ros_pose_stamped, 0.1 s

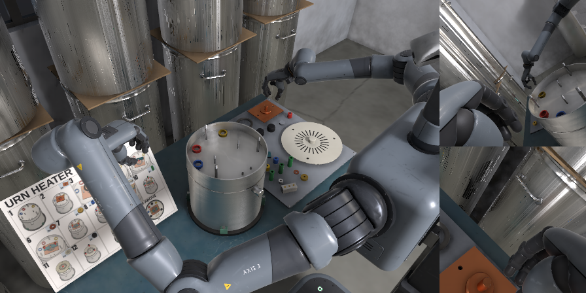R 695 -352 91, 0 0 -100, 99 15 0, 26, tips 16 25 124, 25 68 125, 6 68 125, -13 40 67. L 523 366 372, 10 -33 -94, -26 90 -35, 20, tips 17 -29 123, 25 -65 125, 6 -65 124, -14 -66 121. Base. Camera -51 624 991, 52 -48 -70, -67 -74 0
right_pose: {position: {x: 0.6946, y: -0.3523, z: 0.0907}, orientation: {x: 0.652, y: 0.758, z: -0.002, w: 0.001}}
right_gripper: {position: 0.0264}
right_thumb: {thumb_x: 0.0164, thumb_y: 0.0252, thumb_z: 0.1240}
right_index: {index_x: 0.0254, index_y: 0.0680, index_z: 0.1248}
right_middle: {middle_x: 0.0056, middle_y: 0.0683, middle_z: 0.1250}
right_ring: {ring_x: -0.0131, ring_y: 0.0404, ring_z: 0.0669}
left_pose: {position: {x: 0.5228, y: 0.3660, z: 0.3723}, orientation: {x: -0.139, y: 0.974, z: -0.174, w: 0.026}}
left_gripper: {position: 0.0197}
left_thumb: {thumb_x: 0.0168, thumb_y: -0.0285, thumb_z: 0.1233}
left_index: {index_x: 0.0251, index_y: -0.0649, index_z: 0.1249}
left_middle: {middle_x: 0.0056, middle_y: -0.0645, middle_z: 0.1244}
left_ring: {ring_x: -0.0142, ring_y: -0.0655, ring_z: 0.1211}
base: {forward: 0.0000, left: 0.0000, turn_left: 0.000}

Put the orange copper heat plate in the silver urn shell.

right_pose: {position: {x: 0.6979, y: -0.3458, z: 0.0846}, orientation: {x: 0.652, y: 0.758, z: -0.002, w: 0.001}}
right_gripper: {position: 0.0267}
right_thumb: {thumb_x: 0.0164, thumb_y: 0.0250, thumb_z: 0.1240}
right_index: {index_x: 0.0252, index_y: 0.0678, index_z: 0.1252}
right_middle: {middle_x: 0.0056, middle_y: 0.0684, middle_z: 0.1250}
right_ring: {ring_x: -0.0131, ring_y: 0.0406, ring_z: 0.0669}
left_pose: {position: {x: 0.5229, y: 0.3659, z: 0.3725}, orientation: {x: -0.140, y: 0.974, z: -0.174, w: 0.026}}
left_gripper: {position: 0.0201}
left_thumb: {thumb_x: 0.0166, thumb_y: -0.0277, thumb_z: 0.1238}
left_index: {index_x: 0.0247, index_y: -0.0648, index_z: 0.1251}
left_middle: {middle_x: 0.0056, middle_y: -0.0647, middle_z: 0.1245}
left_ring: {ring_x: -0.0146, ring_y: -0.0654, ring_z: 0.1212}
